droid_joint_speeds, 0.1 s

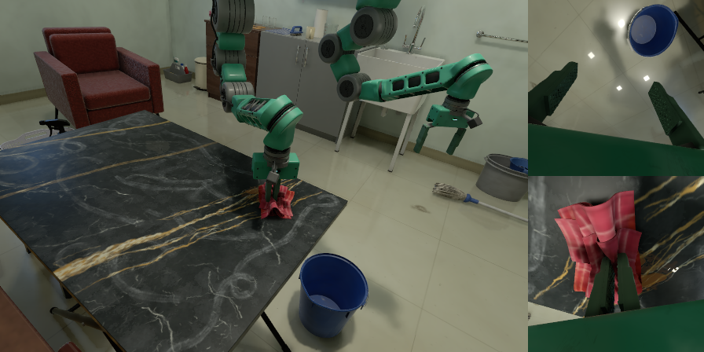R joints -15 -15 60 63 128 138 139, 454 -109 754, 0 1 -100, 7 -100 -1, 7. L joints 35 -55 88 85 107 163 72, 279 429 850, 0 0 -100, 0 -100 0, 104. Torso joints 175. Base. Camera 1068 -214 1244, -83 11 -55, 7 99 9

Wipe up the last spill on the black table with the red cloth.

[0.31, -0.25, 0.10, 0.17, -0.03, 0.04, -0.33, 0.96, 0.00, 0.00, 0.00, -0.01, 0.00, 0.00, 0.00, 0.00, 0.000, 0.000, 0.000, 0.00]
